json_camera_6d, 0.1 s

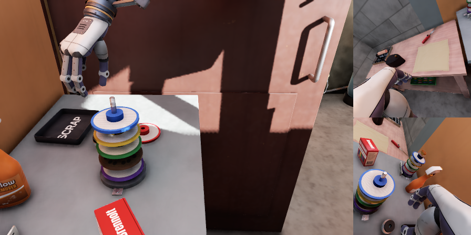R -185 -71 580, 0 86 51, -55 42 -72, 44, tips 15 17 124, 24 76 125, 6 77 125, -10 40 66, -22 39 59. L 248 172 83, 1 85 52, 85 -29 45, 96, tips 15 12 123, 21 -106 124, 4 -106 125, -13 -107 122, -28 -104 102. Base. Camera 410, -1 -85 -52
{"right": {"position": [-0.185, -0.071, 0.580], "rotation": [0.838, 0.278, -0.469, -0.545, 0.423, -0.724], "gripper": 0.044, "thumb": [0.015, 0.017, 0.124], "index": [0.024, 0.076, 0.125], "middle": [0.006, 0.077, 0.125], "ring": [-0.010, 0.040, 0.066], "little": [-0.022, 0.039, 0.059]}, "left": {"position": [0.248, 0.172, 0.083], "rotation": [-0.531, -0.434, 0.727, 0.847, -0.287, 0.447], "gripper": 0.096, "thumb": [0.015, 0.012, 0.123], "index": [0.021, -0.106, 0.124], "middle": [0.004, -0.106, 0.125], "ring": [-0.013, -0.107, 0.122], "little": [-0.028, -0.104, 0.102]}, "base": [0.000, 0.000, 0.000]}

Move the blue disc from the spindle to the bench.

{"right": {"position": [-0.166, -0.090, 0.536], "rotation": [0.886, 0.232, -0.401, -0.463, 0.448, -0.765], "gripper": 0.045, "thumb": [0.015, 0.017, 0.124], "index": [0.024, 0.077, 0.125], "middle": [0.007, 0.076, 0.125], "ring": [-0.010, 0.040, 0.067], "little": [-0.022, 0.039, 0.059]}, "left": {"position": [0.248, 0.172, 0.083], "rotation": [-0.531, -0.434, 0.727, 0.847, -0.287, 0.447], "gripper": 0.096, "thumb": [0.015, 0.012, 0.123], "index": [0.021, -0.106, 0.124], "middle": [0.004, -0.106, 0.125], "ring": [-0.013, -0.107, 0.122], "little": [-0.028, -0.104, 0.102]}, "base": [0.000, 0.000, 0.000]}
